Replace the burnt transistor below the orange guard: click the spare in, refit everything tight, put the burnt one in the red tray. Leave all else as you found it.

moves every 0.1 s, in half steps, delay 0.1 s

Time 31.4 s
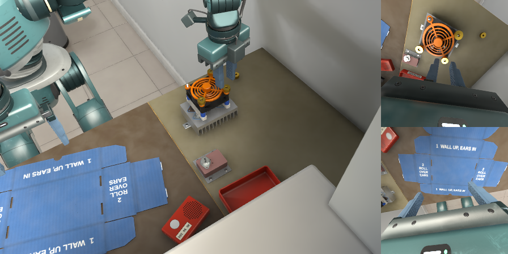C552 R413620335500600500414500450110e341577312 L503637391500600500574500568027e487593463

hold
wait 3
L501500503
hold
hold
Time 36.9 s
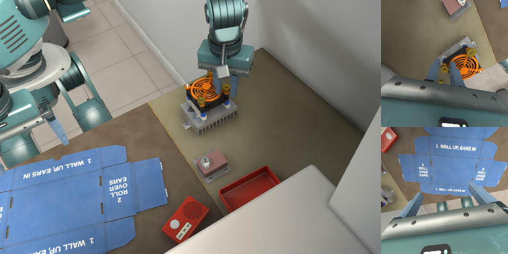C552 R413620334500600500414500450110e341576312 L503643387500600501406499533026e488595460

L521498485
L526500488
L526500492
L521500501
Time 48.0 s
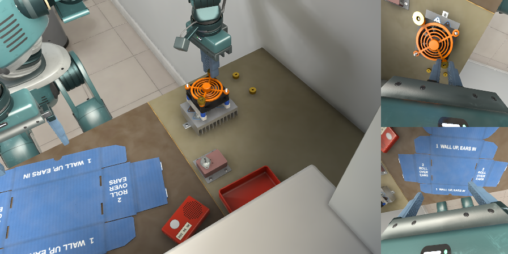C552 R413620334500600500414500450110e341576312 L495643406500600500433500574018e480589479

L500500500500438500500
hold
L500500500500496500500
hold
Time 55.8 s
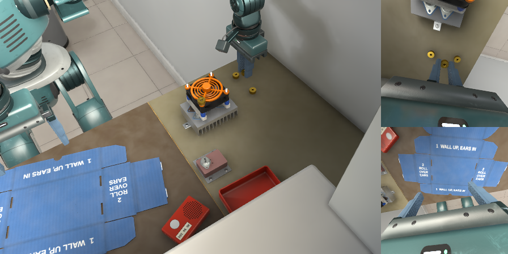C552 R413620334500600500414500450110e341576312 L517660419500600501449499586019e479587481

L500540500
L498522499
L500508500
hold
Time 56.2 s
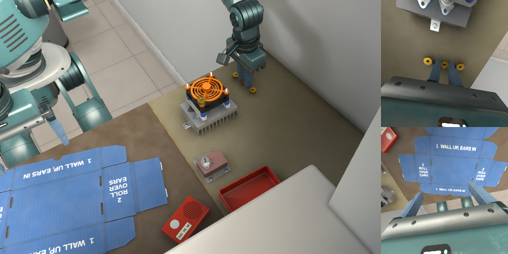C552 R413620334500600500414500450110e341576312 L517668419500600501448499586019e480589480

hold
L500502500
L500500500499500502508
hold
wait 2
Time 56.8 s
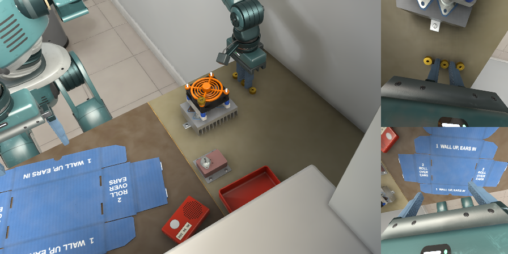C552 R413620334500600500414500450110e341576312 L517668419500600500448500586027e480589480

L500498500
L500486500
L500470500500504500500
L500444500500524500500
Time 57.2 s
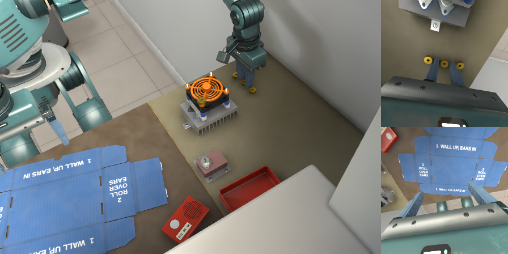C552 R413620334500600500414500450110e341576312 L517666420500600500449500586027e480589480

L498422499500546500500
L496406495501558498500
L490402489501560498500
L475420468500558500500
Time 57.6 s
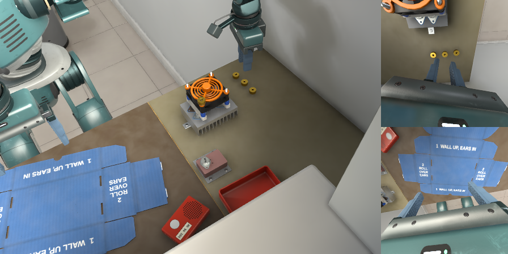C552 R413620334500600500414500450110e341576312 L517648419501600500482500598027e478586482

L458444446500558500500
L444472429500560500500
L439490419500560500500
L435498414502558501500
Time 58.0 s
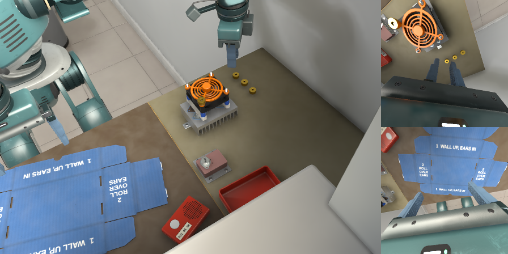C552 R413620334500600500414500450110e341576312 L507637406501600500527500596027e481589478

L436500417502558501500e530530431
L439502423500558500500
L445500432498558499500
L460502450499558502500
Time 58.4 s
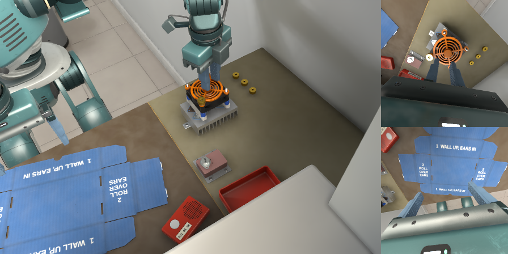C552 R413620334500600500414500450110e341576312 L493637388501600500567499575027e487596463

L476500469499554502500
L491500488500532500500
L496500495
hold
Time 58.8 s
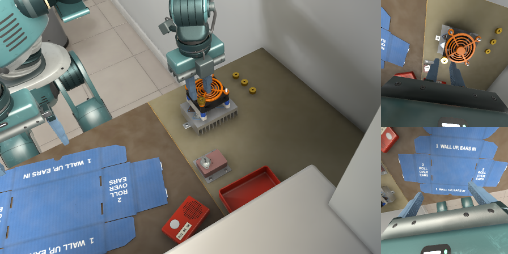C552 R413620335500600500414500450110e341576312 L488637382500600500587500550027e489599455

hold
L503514499
L503526499
L502528501
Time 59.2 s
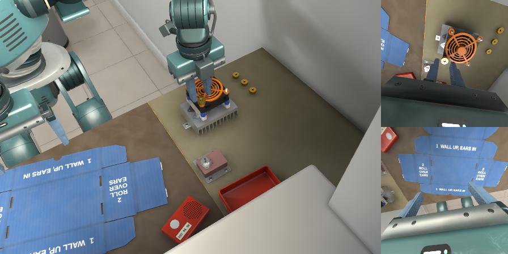C552 R413620334500600500414500450110e341576312 L489639382500600500587500550027e489600455

L500524500500494500482
L500514500499456502500
L500504500499414502500
L500504500500396500500
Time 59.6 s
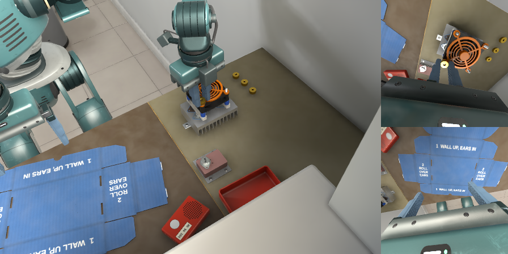C552 R413620334500600500414500450110e341576312 L489643382500600500573500568018e488601456

L500504500500390500500
L500504500499392502500e501494503
L500504500501390503500
L500502500501392503500
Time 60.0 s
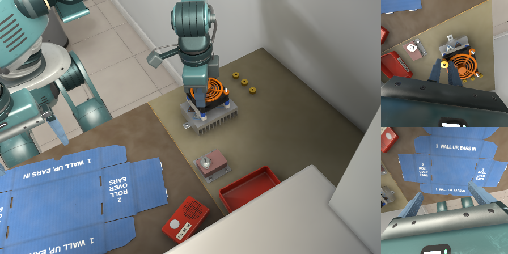C552 R413620334500600500414500450110e341576312 L489643382501600500510500600018e488600456

L500502500499390502500
L500502500500390500500
L500502500502400501500
L500504500500438500500
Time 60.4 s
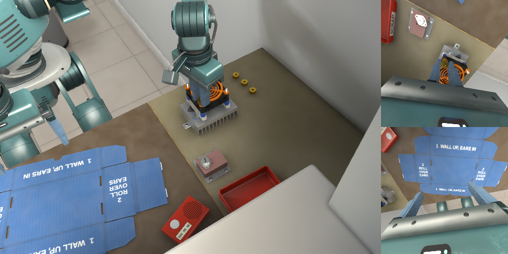C552 R413620334500600500414500450110e341576312 L489643382500600500427500568018e489601456

L500504500500478500500
hold
hold
L501504498500500500510
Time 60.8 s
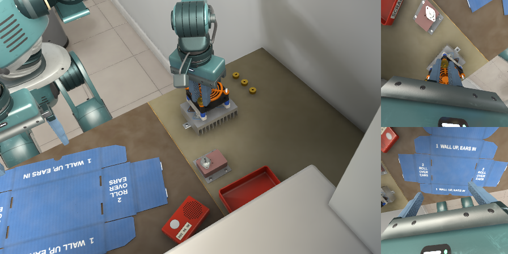C552 R413620335500600500414500450110e341576312 L489643382501600500415500553018e489601456

L501502494500500500507
L501502491
L501500491
L499500490
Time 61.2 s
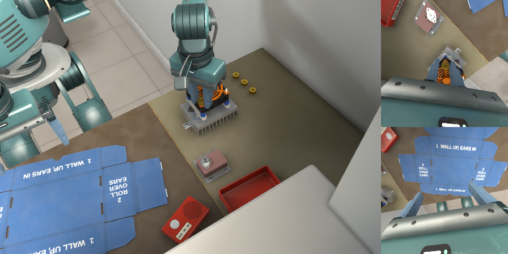C552 R413620334500600500414500450110e341576312 L489643381501600500415500553025e489602455

L497498486
L498498485
L500498484
L509498482
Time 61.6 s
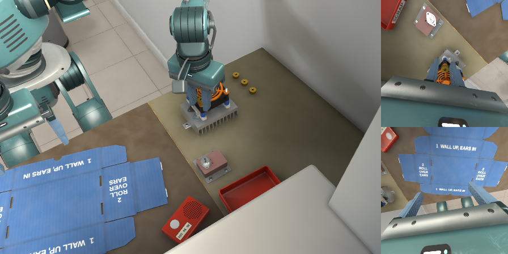C552 R413620335500600500414500450110e341576312 L488643379500600501415500553026e489602452

L518500483
L523500488500500500500
L523500493
L519500500
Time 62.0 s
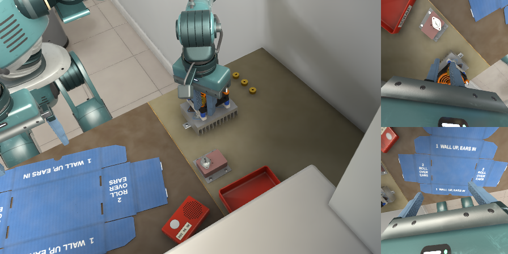C552 R413620334500600500414500450110e341576312 L491643375500600500415500553025e489603449

L518500509
L522500525
L524500538
L513500533
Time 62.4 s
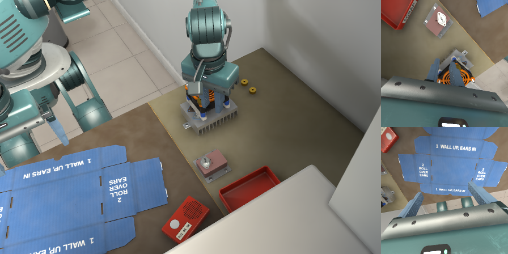C552 R413620334500600500414500450110e341576312 L496643378500600500415500553025e489603450

L503500523
L491500518
L482500517
L478500513
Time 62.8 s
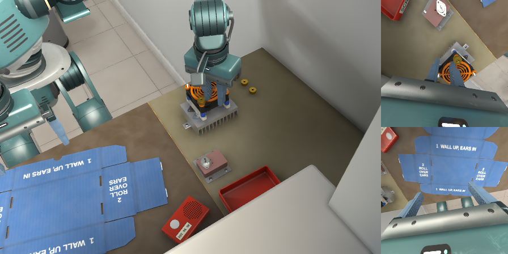C552 R413620334500600500414500450110e341576312 L497643382500600500415500553025e489601456

L479498508
L479498499
L480500490
L478500475
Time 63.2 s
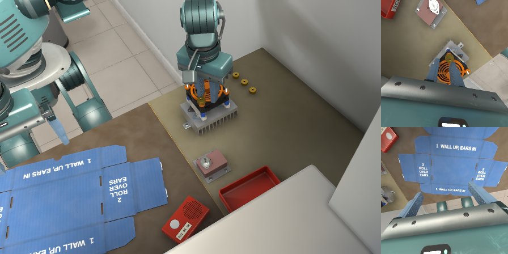C552 R413620335500600500414500450110e341576312 L492643385500600501415500553026e488600458

L479498462
L486498466
L496498476
L509500482
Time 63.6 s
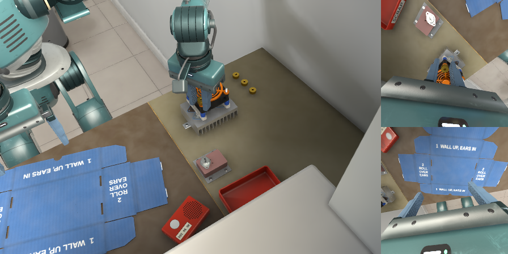C552 R413620334500600500414500450110e341576312 L488643379500600501415499553026e489603452

L518500483e502496485
L524500487
L524500491
L519500500
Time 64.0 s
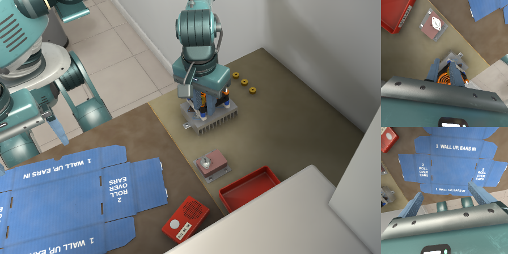C552 R413620334500600500414500450110e341576312 L491643375500600500415500553025e489603449

L518500509
L523500523
L524500538
L517500534
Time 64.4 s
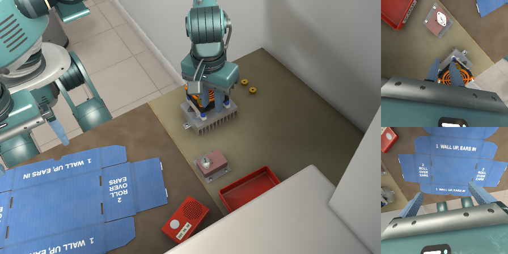C552 R413620334500600500414500450110e341576312 L496643378500600500415500553025e489602450

L507500523
L494500517
L485500517
L479500515
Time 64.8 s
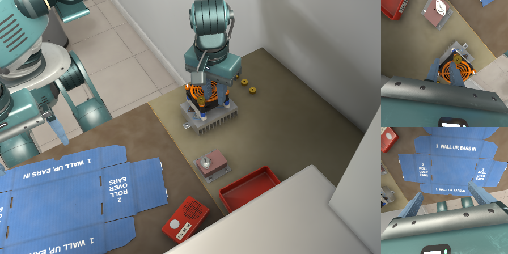C552 R413620334500600500414500450110e341576312 L497643383500600500415500553025e488600456

L476500509
L478500501
L481500493
L482500487
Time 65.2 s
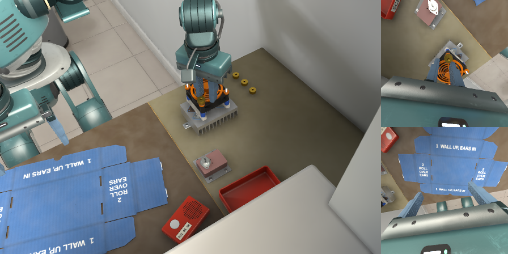C552 R413620334500600500414500450110e341576312 L491643385500600500415500553025e488600459

L485500482
L493500489
L498500496
hold
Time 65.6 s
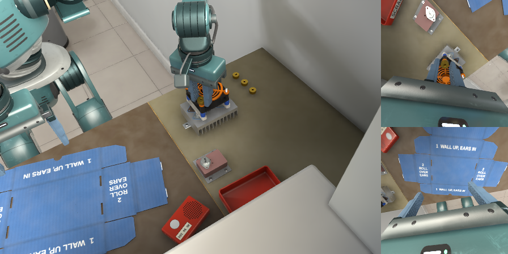C552 R413620334500600500414500450110e341576312 L489643382500600500415500553025e489601456

L500500500500500500490
hold
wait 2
L500498500
L500496500
